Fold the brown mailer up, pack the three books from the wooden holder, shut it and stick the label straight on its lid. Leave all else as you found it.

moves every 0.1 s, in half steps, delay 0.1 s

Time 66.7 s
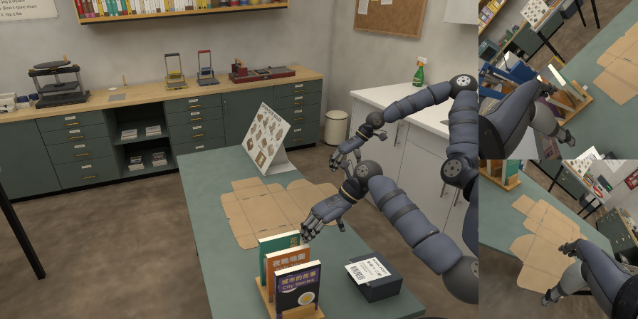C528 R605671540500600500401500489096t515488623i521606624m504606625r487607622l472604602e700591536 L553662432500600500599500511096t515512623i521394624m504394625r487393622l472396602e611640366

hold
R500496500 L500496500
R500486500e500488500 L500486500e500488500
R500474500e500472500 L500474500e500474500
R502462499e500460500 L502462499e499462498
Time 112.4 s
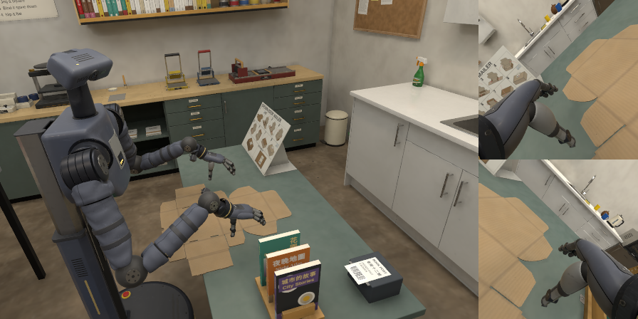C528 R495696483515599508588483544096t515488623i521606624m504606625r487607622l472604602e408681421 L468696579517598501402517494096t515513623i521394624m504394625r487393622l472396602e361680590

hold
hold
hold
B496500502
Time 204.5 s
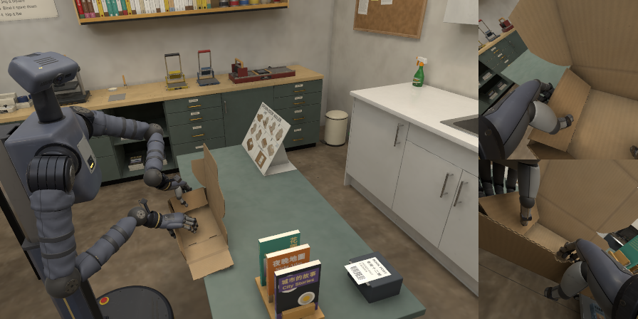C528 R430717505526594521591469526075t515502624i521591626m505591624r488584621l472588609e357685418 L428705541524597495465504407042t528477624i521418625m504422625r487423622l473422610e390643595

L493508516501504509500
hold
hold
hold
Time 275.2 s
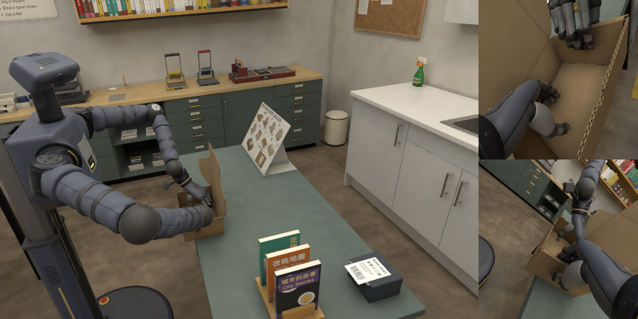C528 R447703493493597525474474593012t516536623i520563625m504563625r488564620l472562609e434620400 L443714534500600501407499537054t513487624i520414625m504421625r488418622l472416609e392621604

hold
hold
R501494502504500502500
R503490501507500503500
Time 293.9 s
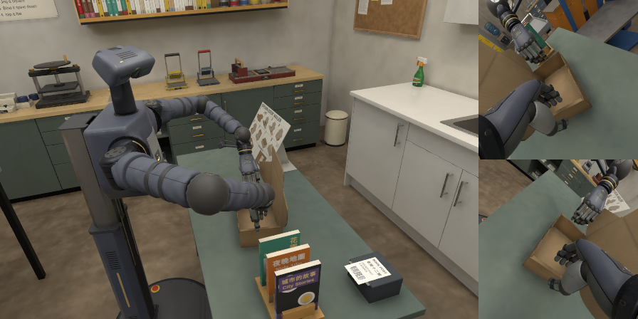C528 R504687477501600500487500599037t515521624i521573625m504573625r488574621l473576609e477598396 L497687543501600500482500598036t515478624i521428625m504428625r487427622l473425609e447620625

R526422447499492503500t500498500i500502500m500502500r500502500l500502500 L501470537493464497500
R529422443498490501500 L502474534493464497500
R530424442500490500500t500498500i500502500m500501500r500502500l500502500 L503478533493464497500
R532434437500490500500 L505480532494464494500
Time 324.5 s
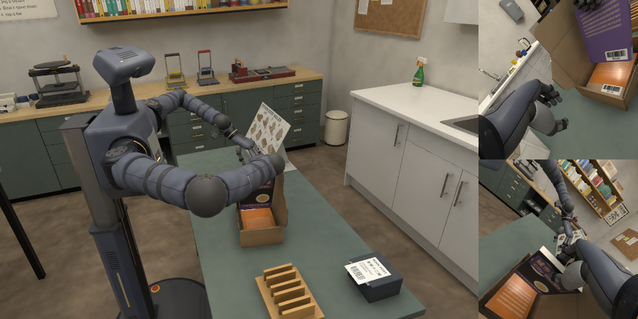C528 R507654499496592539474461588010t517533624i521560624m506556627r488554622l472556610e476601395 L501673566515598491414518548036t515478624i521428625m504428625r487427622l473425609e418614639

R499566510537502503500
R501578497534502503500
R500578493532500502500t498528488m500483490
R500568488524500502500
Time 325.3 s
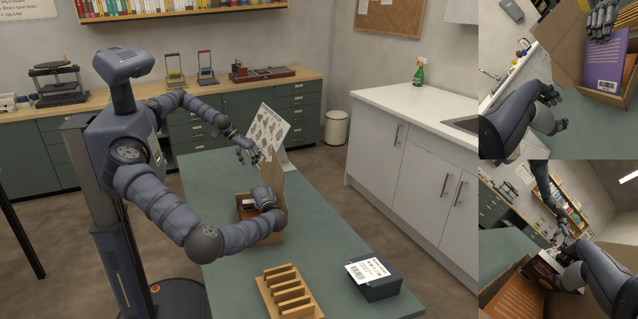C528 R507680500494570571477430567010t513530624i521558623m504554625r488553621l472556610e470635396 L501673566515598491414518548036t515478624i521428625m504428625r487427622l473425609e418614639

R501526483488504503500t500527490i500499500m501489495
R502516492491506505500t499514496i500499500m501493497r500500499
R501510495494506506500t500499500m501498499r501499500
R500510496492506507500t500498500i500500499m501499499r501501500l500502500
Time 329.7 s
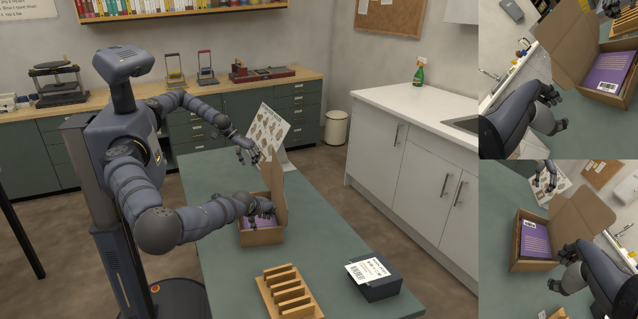C528 R506677466508599515544483588040t515519624i521574625m504574625r487575622l473577609e453605375 L501673566515598491414518548036t515478624i521428625m504428625r487427622l473425609e418614638

R499502498e485544495
Re489532497
Re489530497
Re490530499
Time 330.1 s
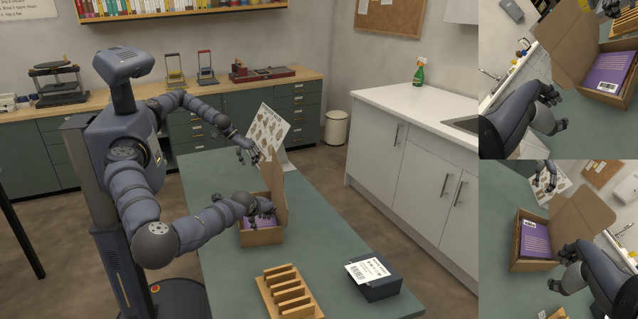C528 R506677466508599515544483588040t515519624i521574625m504574625r487575622l473577609e450614373 L501673566515598491414518548036t515478624i521428625m504428625r487427622l473425609e418614639

Re488536500
Re488534500
Re489534502
Re490534503
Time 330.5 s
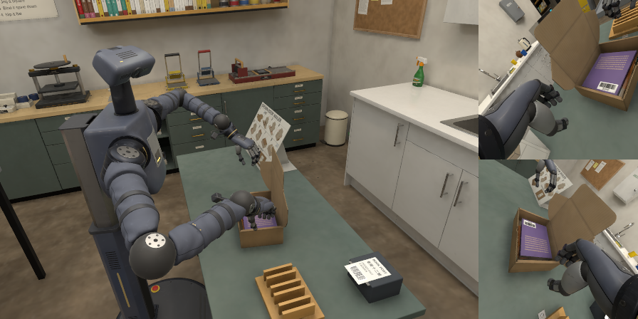C528 R506677466508599515544483588040t515519624i521574625m504574625r487575622l473577609e447621373 L501673566515598491414518548036t515478624i521428625m504428625r487427622l473425609e418614639

Re489536504
Re487540505
Re488540507
Re487544510
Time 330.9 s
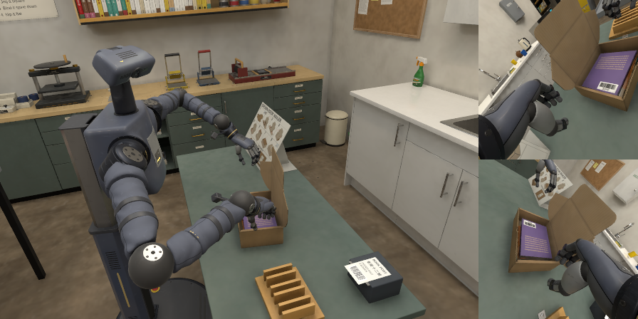C528 R506677466508599515544483588040t515519624i521574625m504574625r487575622l473577609e445628374 L501673566515598491414518548036t515478624i521428625m504428625r487427622l473425609e418613639

Re487546513
Re486550515
Re486554520
Re487558524
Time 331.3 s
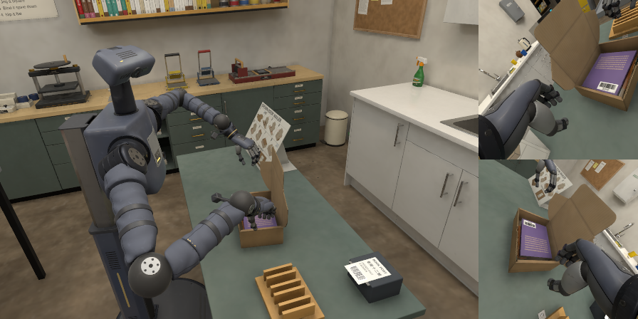C528 R506677466508598516544483588040t515519624i521574625m504574625r487575622l473577609e442638376 L501673566515598491414518548036t515478624i521428625m504428625r487427622l473425609e418613639

Re485562530
Rt500501500r500499500l500499500e484564535
R504496488500512500500m500499500e481540519
R510490473500528500500i500499500r500499500e476508496
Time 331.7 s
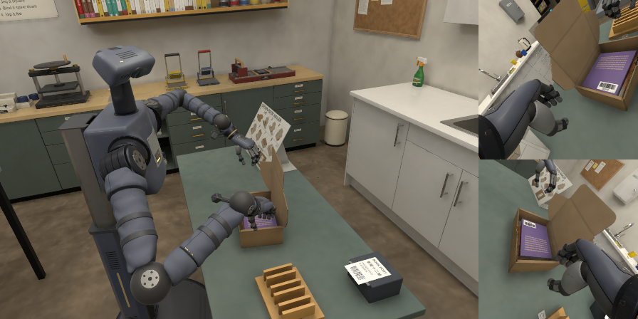C528 R506677466508598516544483588040t515519624i521574625m504574625r487575622l473577609e439651383 L501673566515598491414518548036t515478624i521428625m504428625r487427622l473425609e418613639

R512486465500534500500t500505499i500498500r500499500e475498489
R513486467499534498500t500501500m500499500r500499500l500499500e471554534
R514488466499536498500t500504500r500499500e468604582
R514490466500536500500t500499500e473608603
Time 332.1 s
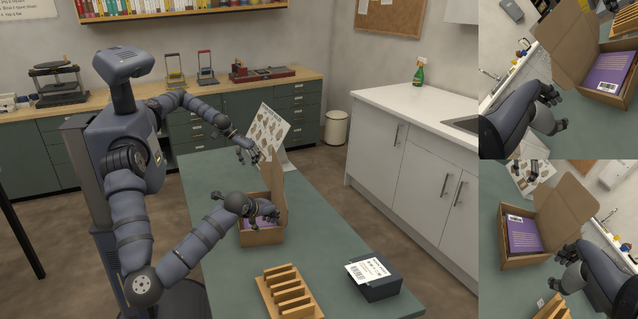C528 R509674459512598514562482576036t515522624i521572625m504573625r487574622l473576609e433657384 L501673566515598491414518548036t515478624i521428625m504428625r487427622l473425609e418614639

R509494476498526501500e488564573
Re498524532
hold
hold
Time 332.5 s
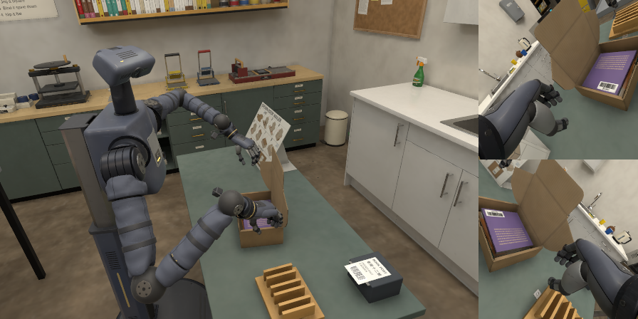C528 R511673454513598511575483563036t515521624i521572625m504573625r487573622l473575609e429672399 L501673566515598491414518548036t515478624i521428625m504428625r487427622l473425609e418613639

hold
R499498503
R500494507503498498500
R502488515507494496500e503498498
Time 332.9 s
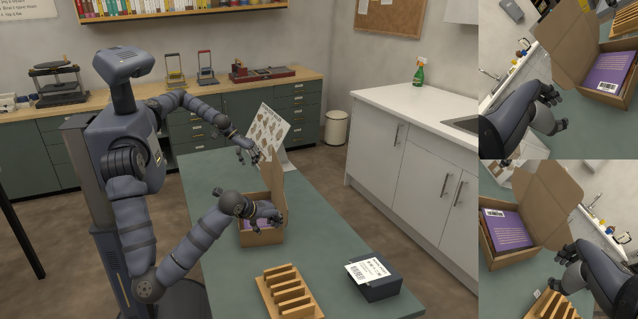C528 R511673454514598511575483564036t515521624i521572625m504573625r487573622l473575609e429672399 L501673566515598491414518548036t515478624i521428625m504428625r487427622l473425609e418613639

R504482526509490492500e507496496
R504474535512486488500e509494495
R502466543514484485500e509494495
R501458548519482481500e509492492
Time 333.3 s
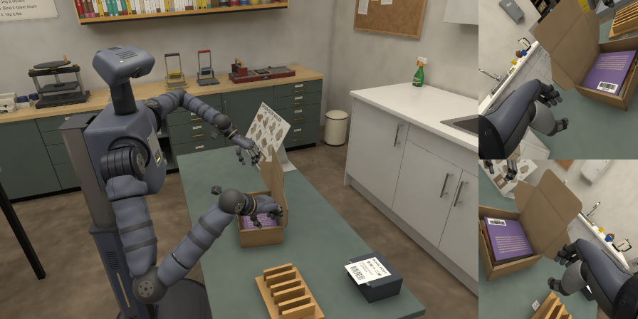C528 R512669460518597518570474567036t515521624i521572625m504573625r487573622l473575609e431671399 L501673566515598491414518548036t515478624i521428625m504428625r487427622l473425609e418613639

R501450556524480481500e511490491
R497440560527478479500e514488492
R493432562531478477500e514488492
R488424561535478477500e515488491
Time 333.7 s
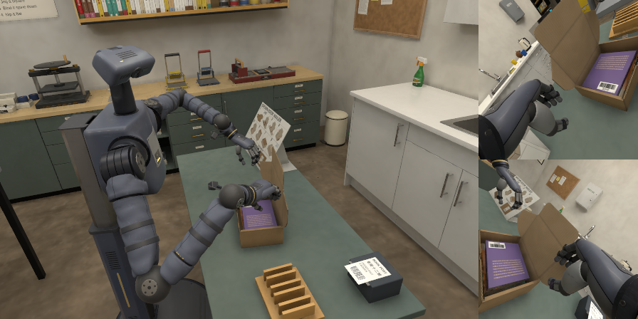C528 R512658472527589537554454571036t515521624i521572625m504573625r487573622l473575609e433669397 L501673566515598491414518548036t515478624i521428625m504428625r487427622l473425609e418613639

R485416560540478478500e516486488
R482408555543480479500e517484490
R479402547546484479500e516482488
R480398540548488483500e518480487
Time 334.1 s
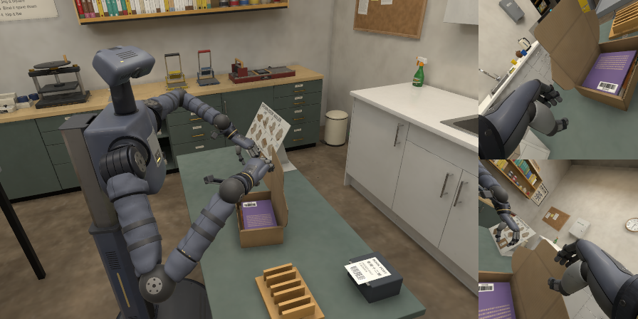C528 R509640486532570564534428561036t515521624i521572625m504573625r487573622l473575609e437665395 L501673566515598491414518548036t515478624i521428625m504428625r487427622l473425609e418614639

R484398528550492486500e518480487
R490400515553496491500e518478487
R498404504554502496500e518478487
R509410492552508501500e519478489
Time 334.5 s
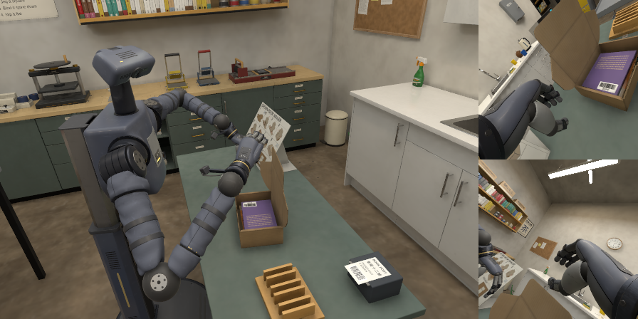C528 R506617493534539586523408533036t515521624i521572625m504573625r487573622l473575609e441660391 L501673566515598491414518548036t515478624i521428625m504428625r487427622l473425609e418614639

R521422480549514508500e517476490
R534438470547520516500e514476489
R543456463541526522500e514474489
R555472455534532526500e516474488
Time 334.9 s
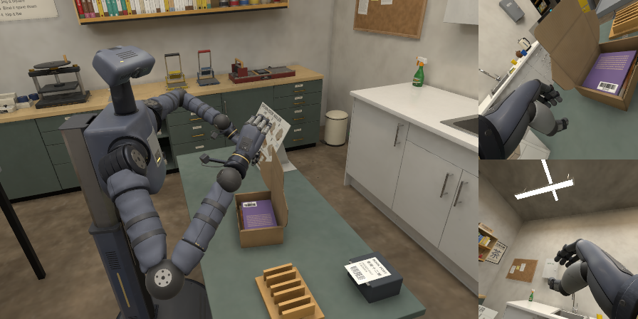C528 R510599490541509591530405496036t515521624i521572625m504573625r487573622l473575609e445655388 L501673566515598491414518548036t515478624i521428625m504428625r487427622l473425609e418613639

R562486451521538527500e516472488
R559494451507538524500e515474491
R554506454496536524500e514476492
R548518459486534527500e515478493
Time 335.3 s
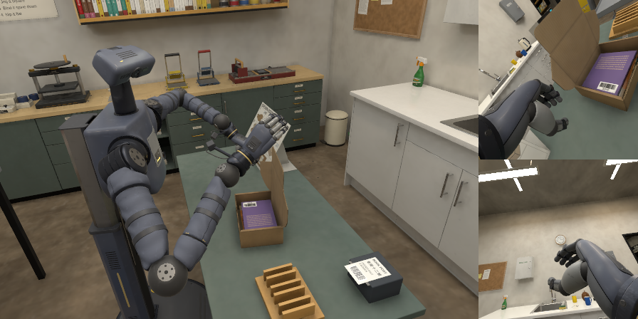C528 R523595479562504578542414471036t515521624i521572625m504573625r487573622l473575609e448649386 L501673566515598491414518548036t515478624i521428625m504428625r487427622l473425609e418613639

R539528465479530531500e515476493
R531540470476526533500e512476493
R521550476471520536500e512476493
R512556481467514538500e512476493
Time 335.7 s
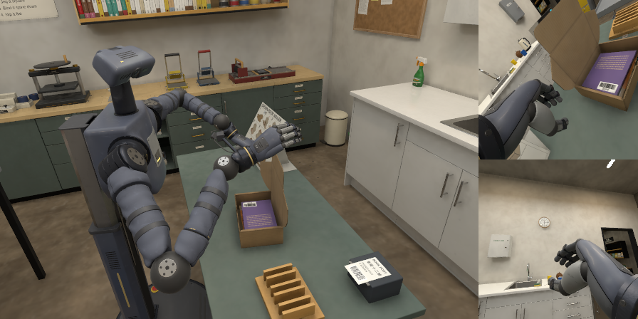C528 R533601471574529561554421472036t515521624i521572625m504573625r487573622l473575609e451644384 L501673566515598491414518548036t515478624i521428625m504428625r487427622l473425609e418614639

R500558484464508538500e510478494
R490558487462502537500e508480493
R481556488461496535500e507482496
R475554489462494534500e506482494
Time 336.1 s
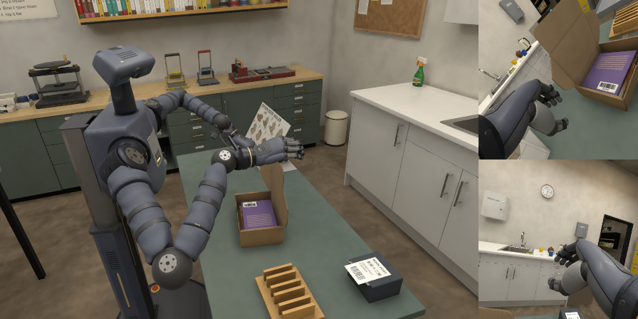C528 R533615467565562544573433487036t515521624i521572625m504573625r487573622l473575609e453640383 L501673566515598491414518548036t515478624i521428625m504428625r487427622l473425609e418614639

R469552491463490532500e506482494
R465546493465486531500e506482494
R463540492468484528500e505484497
R463534492471484525500e505486497
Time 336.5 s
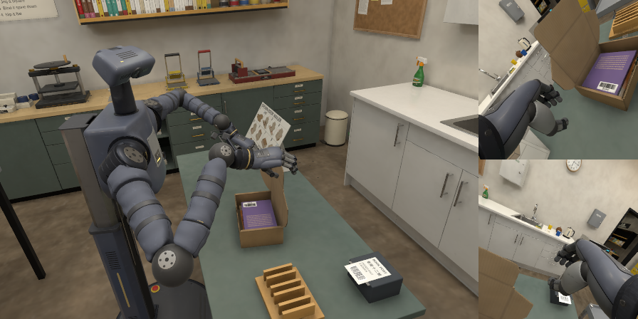C528 R526628464545585527587451509036t515521624i521572625m504573625r487573622l473575609e454636382 L501673566515598491414518548036t515478624i521428625m504428625r487427622l473425609e418614639

R463528492475484520500e503488498
R465522493478486518500e503490498
R470518492481486516500e502492499
R475514494485488514500
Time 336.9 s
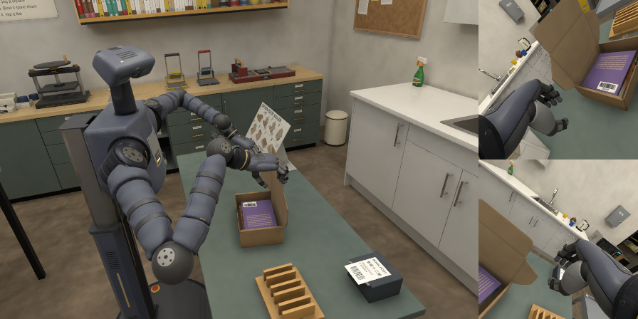C528 R517634462529595514591469527036t515521624i521572625m504573625r487573622l473575609e455634381 L501673566515598491414518548036t515478624i521428625m504428625r487427622l473425609e418614639

R483510494487490510500
R488508496492494507500
hold
hold
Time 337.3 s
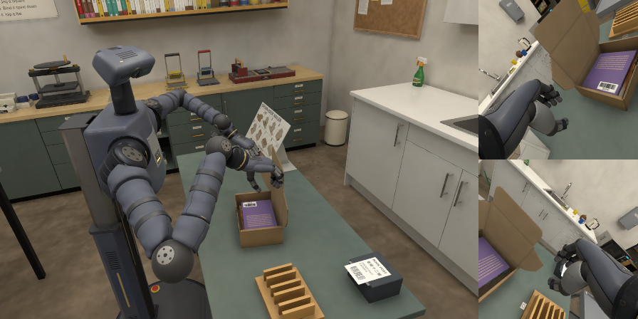C528 R513637460521598507591478536036t515521624i521572625m504573625r487573622l473575609e455632381 L501673566515598491414518548036t515478624i521428625m504428625r487427622l473425609e418613639

R498500501498500501500
hold
hold
R519498535508504505500t500501500r500499500l500499500 L508492502491490508500
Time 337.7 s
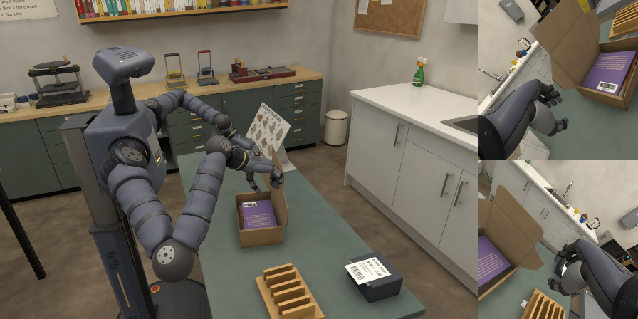C528 R512637460520598506591480537036t515521624i521572625m504573625r487573622l473575609e455632381 L501673566515598491414518548036t515478624i521428625m504428625r487427622l473425609e418613639

R537496569514510508500t500505500i500497500m500499500 L516484504481480516500t500501500
R544496588512512509500t500502500i500499500 L523480507478478518500
R537494592507510508500t500499500i500501500 L524482509478478518500
R525490592502508503500 L520480506478476518500
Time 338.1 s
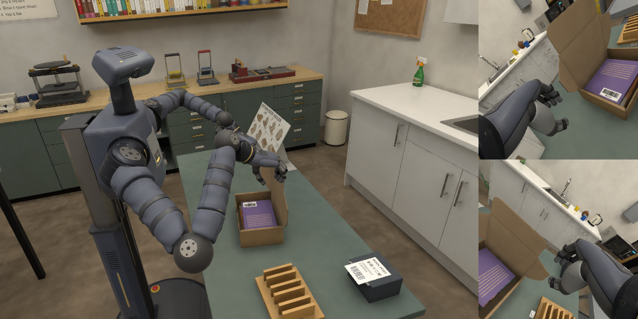C528 R518637472515598512594482530032t515524624i521570625m504572625r488572622l473575609e467636393 L503671566508598482408514536036t515479624i521428625m504428625r487427622l473425609e419613638

R520488591499510498500i500501500 L519478505478476518500i500499500m500499500r500499500l500499500
R518490592497510495500 L519478505478476518500
R520490595494510494500 L520480506478476518500
R520490595489512490500 L520480506478476518500
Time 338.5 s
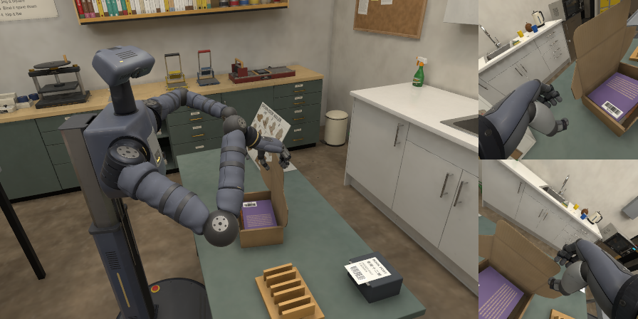C528 R523635492516598511596482524035t515522624i521572625m504572625r488572622l473575609e482636414 L507666567500594467402506518037t515479624i521427625m504427625r487426622l473424609e421613638

R517496590487512487500r500499500l500499500 L519482508478476518500t500501500
R515522556t500504500i500498500m500499500 L517482506478476518500
R514548520498502497500t500502500m500498500r500498500l500498500 L518480503478476518500
R512554497t500505500i500497500e489524486 L520478502480476517500
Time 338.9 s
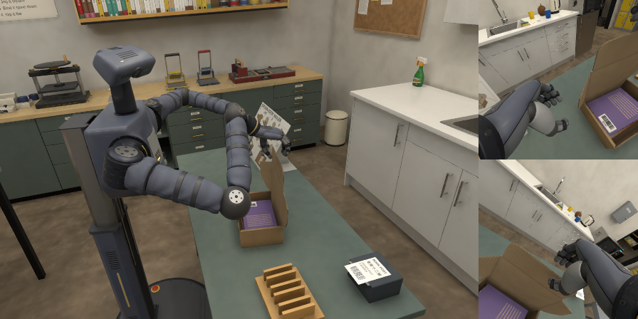C528 R527635510522597502596478518034t515522624i521572625m504572625r488572622l473574609e489633433 L511662568495587451400494500038t515480624i521427625m504427625r487426622l473424609e423612637

R510542494t500502500m500497500r500497500l500497500 L518480503480476517500i500499500l500499500e506494499
R506522499t500503500i500496500m500495500r500495500l500495500 L517482506478476518500e506494499
Rt500503500i500496500r500495500l500495500 L517484509478476518500e506496499
R498500501i500496500m500495500r500495500l500495500 L517482506478478518500e506498499
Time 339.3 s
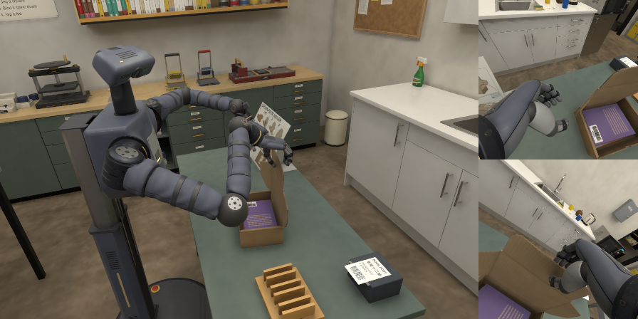C528 R530644509523597502596477518027t515526624i521568625m504568625r488568622l473570609e487636431 L515657568494577437403480484038t515480624i521426625m504427625r487426622l473424609e425612637

R499500498501500497500t500503500i500496500m500495500r500495500l500495500 L516482504479480515500e508496498
R498502497502500485500t500503500i500496500m500495500r500495500l500495500 L510488501487486510500
R496504498504500472500t499503500i500495500m500495500r500495500l500495500
R493504500503500466500t499503500i500495500m500495500r500495500l500495500
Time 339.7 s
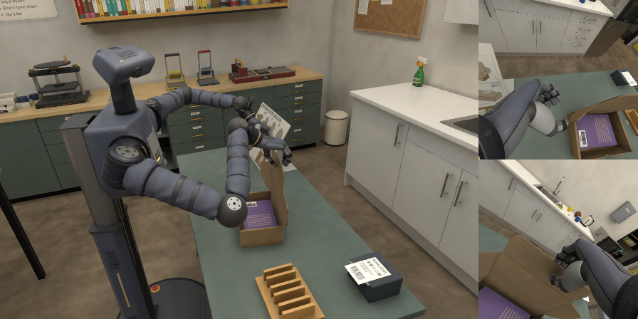C528 R530644509527596503595473518018t516530624i521563625m504562625r488562622l473564609e486637429 L519654569496567426409466475039t515480624i521426625m504427625r487426622l473423609e426611636

R493506500503502463500t500504500i500495500m500495500r500495500l500495500
R496514500503500463500t500504500i500495500m500495500r500495500l500495500
R496522500502500464500t500504500i500495500m500495500r500495500l500495500
R495528499503500466500t500499500i500498500m500495500r500495500l500499500
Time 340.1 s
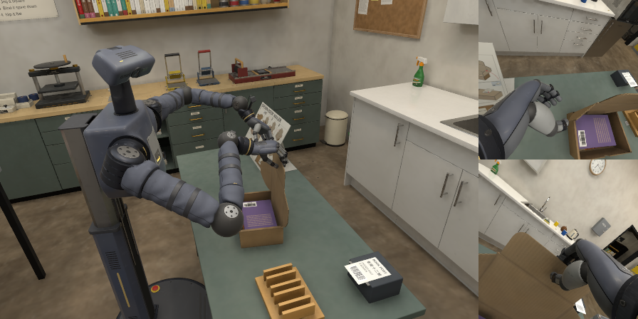C528 R529645509552585505584448516008t515534624i521557625m504555625r488555622l472558609e483642425 L518654569496567426409466474039t515480624i521426625m504427625r487426622l473423609e426611636

R497534499504500467500t501511497i500493498m500498499l501498499e480526482
R517544501503500477500t503523491i499487494m500497497l501498499e485520486
R539550502500500488500t504533485i499482492m501495496e490514495
R553554503t504526488i499485493m501493496r501494497e494510501
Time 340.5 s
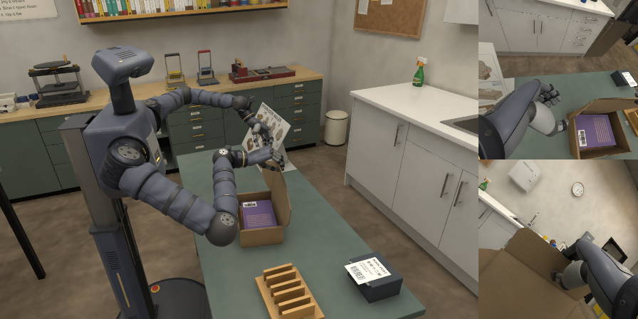C528 R530650510570571507570430515000t515538623i521554625m504552625r487551622l472557609e479647422 L518653569496567426409467474039t515480624i521426625m504427625r487426622l473423609e426611636

R554558505t504522490i499484493m501490495r502491496e496510505
R533560504501500490500t503519491e488522503
R511562503502500476500t503521489m500491496r501493497
R499558503502500468500
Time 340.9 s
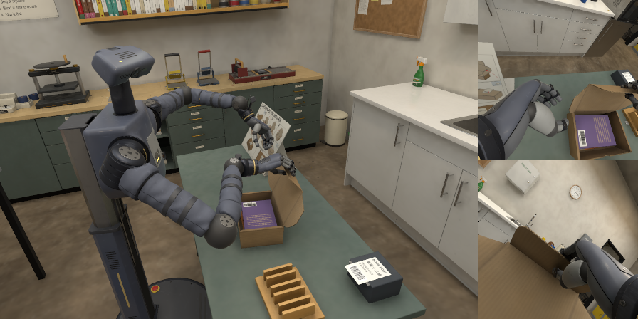C528 R539657510574567507565426515000t516543622i525555625m505554625r488552623l473555609e478649422 L518654569496567426409467474039t515480624i521426625m504427625r487426622l473423609e426611636

R499550503504500467500t502524488i495485493r500495498
R499548503504500467500
R499548503503500470500t502519492i496488495m500494497r501496498e486524515
R499538503501500483500t501506498i500496499m500497499r501498499
